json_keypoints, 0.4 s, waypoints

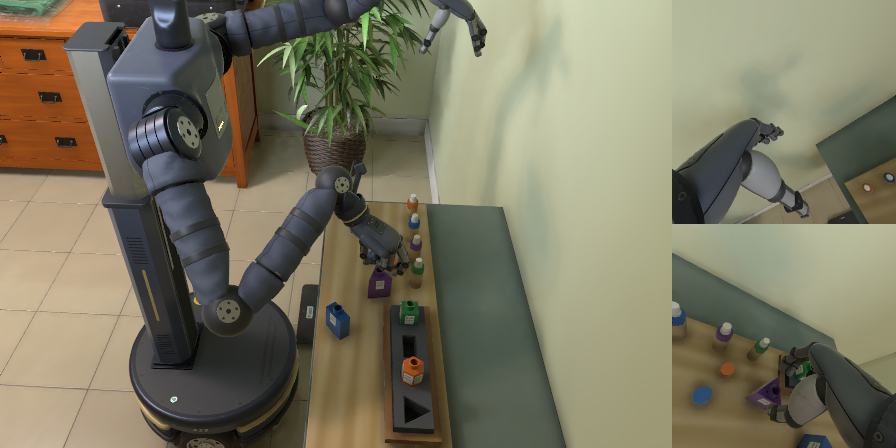R 488 -247 113, 1 1 -100, 94 -35 1, 50, tips 15 14 124, 24 79 125, 6 79 125, -10 40 66, -22 40 59. L 625 76 450, 0 0 -100, -100 0 0, 96, tips 15 12 123, 21 -106 124, 4 -106 125, -13 -107 122, -28 -104 102. Base. Camera 399 -1105 985, -1 75 -66, 100 3 2
{"right": {"points": [486.6, -247.9, 233.0, 455.0, -234.9, 112.8, 520.5, -259.3, 113.2], "thumb": [14.6, 14.0, 124.4], "index": [23.9, 78.7, 125.1], "middle": [6.4, 79.2, 125.1], "ring": [-9.8, 40.0, 65.8], "little": [-21.8, 39.7, 58.9]}, "left": {"points": [625.0, 75.9, 570.5, 567.0, 76.0, 450.5, 683.0, 76.0, 450.5], "thumb": [15.1, 12.0, 123.1], "index": [21.1, -105.7, 124.2], "middle": [4.0, -106.2, 125.3], "ring": [-12.5, -106.9, 121.5], "little": [-28.1, -104.4, 102.2]}, "base": [0.0, 0.0, 0.000]}

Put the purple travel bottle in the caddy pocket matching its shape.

{"right": {"points": [488.1, -247.6, 225.1, 455.0, -235.5, 105.2, 520.5, -259.7, 104.9], "thumb": [14.6, 13.9, 124.4], "index": [23.9, 78.9, 125.1], "middle": [6.3, 79.3, 125.1], "ring": [-9.8, 40.0, 65.9], "little": [-20.8, 38.7, 59.9]}, "left": {"points": [625.1, 76.0, 570.4, 567.1, 75.9, 450.4, 683.1, 76.0, 450.3]}, "base": [0.1, 0.0, 0.000]}
